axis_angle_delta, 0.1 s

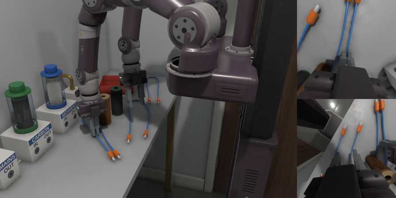R 291 -13 903, -15 14 -98, 72 70 -1, 40. L 416 102 819, -7 7 -100, 68 73 0, 5. Base. Camera -32 875 1382, 26 -86 -44, -96 -30 0

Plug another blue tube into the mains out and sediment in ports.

right position: 0.0 0.0 0.0
left position: 0.3 0.5 0.8; rotation: 0.00 0.00 -1.00 4.1; gripper: 0.0
base: 0.0 0.0 0.0
